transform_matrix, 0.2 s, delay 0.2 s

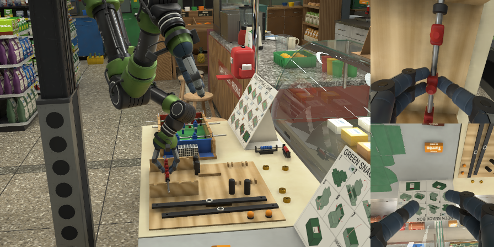R 345 -665 1306, 35 2 -94, -6 100 0, 36, tips 0 -27 145, 12 26 147, -12 26 147. L 274 -121 864, 0 0 -100, -100 1 0, 8, tips 0 14 145, 12 -12 147, -12 -12 147. Base. Camera 234 -1723 1559, 7 95 -31, 100 -8 -4
right matrix: -0.936 -0.062 0.347 0.345 -0.057 0.998 0.023 -0.665 -0.347 0.002 -0.938 1.306; gripper: 0.036; thumb: 0.000 -0.027 0.145; index: 0.012 0.026 0.147; middle: -0.012 0.026 0.147
left matrix: -0.009 -1.000 -0.001 0.274 -1.000 0.009 0.002 -0.121 -0.002 0.001 -1.000 0.864; gripper: 0.008; thumb: 0.000 0.014 0.145; index: 0.012 -0.012 0.147; middle: -0.012 -0.012 0.147
base: 0.000 0.000 0.000

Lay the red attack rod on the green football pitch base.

right matrix: -0.936 -0.062 0.347 0.346 -0.057 0.998 0.023 -0.665 -0.348 0.002 -0.938 1.305; gripper: 0.035
left matrix: -0.021 -0.995 0.095 0.264 -1.000 0.021 -0.004 -0.106 0.002 -0.095 -0.995 0.907; gripper: 0.000; thumb: 0.000 -0.002 0.138; index: 0.012 -0.001 0.142; middle: -0.012 0.002 0.141
